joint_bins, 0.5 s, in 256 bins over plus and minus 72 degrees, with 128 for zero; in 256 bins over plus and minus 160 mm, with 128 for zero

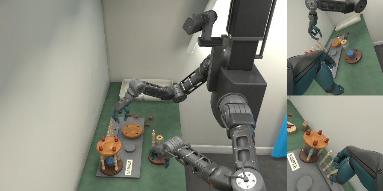R joints 34 12 -32 102 23 -86 13, 574 -51 214, 1 1 -100, 90 44 1, 24, tips 15 27 124, 24 67 126, 6 67 125, -10 40 66. L joints 1 85 -24 139 71 -42 -4, 347 218 176, 0 -1 -100, -57 82 -1, 66, tips 15 -7 124, 21 -87 126, 4 -88 125, -12 -88 122. Torso joints 456. Base. Camera 373 1136 1184, 5 -83 -56, -100 -5 -1

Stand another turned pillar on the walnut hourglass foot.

141 127 126 102 132 139 125 64 128 128 128 128 128 128 128 128 128 128 128 128 128 128 128 128 128 128 128 176 128 128 128 128 128 128 128 128 128 128 128 128 128 128 128 128
